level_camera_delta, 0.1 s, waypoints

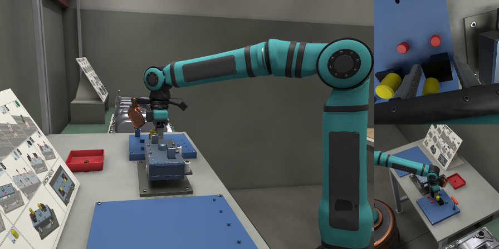R -90 306 1007, 0 100 0, 19 0 -98, 59. Camera 1241, 1 23 97, 100 -3 0

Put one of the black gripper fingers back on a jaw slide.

R500500500500499500477
